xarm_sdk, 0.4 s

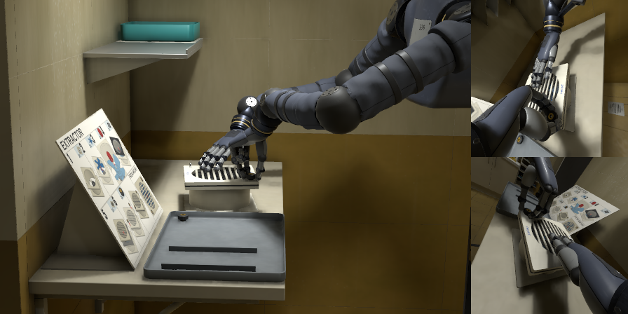R 521 -299 51, 4 20 -98, 61 77 19, 30, tips 56 104 74, 27 143 97, 4 154 101, -18 146 96, -40 123 85. L 489 -134 99, 0 -1 -100, -57 82 0, 19, tips 24 -29 124, 23 -64 126, 6 -62 126, -10 -41 56, -22 -42 51. Camera 710 1783 563, -9 -97 -21, -100 9 1
right.set_servo_cartesian([520.5, -298.8, 50.9, 169.2, -5.1, 142.6])
right.set_gripper_position(263)
right.move_thumb(55.8, 103.9, 74.4)
right.move_index(26.6, 143.2, 97.0)
right.move_middle(4.3, 154.0, 101.0)
right.move_ring(-17.9, 145.6, 96.0)
right.move_little(-39.9, 122.5, 84.8)
left.set_servo_cartesian([488.8, -133.9, 98.8, -179.8, -0.5, -145.5])
left.set_gripper_position(170)
left.move_thumb(24.2, -28.9, 123.9)
left.move_index(22.5, -64.4, 125.9)
left.move_middle(5.5, -61.9, 125.6)
left.move_ring(-9.9, -40.8, 56.3)
left.move_little(-21.8, -41.5, 51.0)

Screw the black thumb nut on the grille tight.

right.set_servo_cartesian([518.1, -300.5, 42.3, 172.0, -5.9, 142.2])
right.set_gripper_position(132)
right.move_thumb(55.8, 104.0, 74.3)
right.move_index(26.7, 142.9, 97.0)
right.move_middle(1.4, 139.4, 114.6)
right.move_ring(-17.9, 144.6, 98.0)
right.move_little(-39.8, 122.9, 85.5)
left.set_servo_cartesian([488.8, -135.0, 97.6, -180.0, -0.6, -145.7])
left.set_gripper_position(349)
left.move_thumb(15.9, -21.5, 123.9)
left.move_index(23.7, -75.6, 124.7)
left.move_middle(6.6, -74.3, 124.3)
left.move_ring(-9.9, -39.6, 63.6)
left.move_little(-21.8, -40.5, 56.1)
